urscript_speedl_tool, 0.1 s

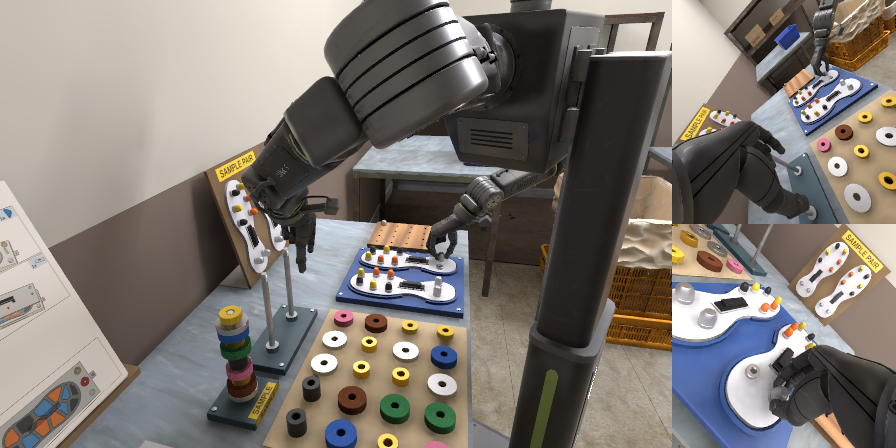R 270 530 983, -1 100 -1, -99 0 14, 12, tips 12 26 104, 20 51 105, 4 51 105, -9 34 48, -18 33 44. L -63 334 630, 0 100 0, -14 0 -99, 38, tips 13 -5 104, 12 -73 105, 5 -36 63, -9 -33 55, -18 -33 50. Base. Camera 572, -1 40 92, 100 3 0

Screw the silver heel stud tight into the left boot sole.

speedl(in_tool([0.000, 0.000, 0.000, 0.01, -0.03, 0.62]), a=5) # right
rq_move(255) # right
set_thumb([0.000, 0.000, 0.000]) # right
set_index([0.000, 0.000, 0.000]) # right
set_middle([0.000, 0.000, 0.000]) # right
set_ring([0.000, 0.000, 0.000]) # right
set_little([0.000, 0.000, 0.000]) # right
speedl(in_tool([0.000, 0.000, 0.000, 0.00, 0.00, 0.00]), a=5) # left
rq_move(136) # left
set_thumb([0.000, 0.000, 0.000]) # left
set_index([0.000, 0.000, 0.000]) # left
set_middle([0.000, 0.000, 0.000]) # left
set_ring([0.000, 0.000, 0.000]) # left
set_little([0.000, 0.000, 0.000]) # left
set_base([0.000, 0.000, 0.00])
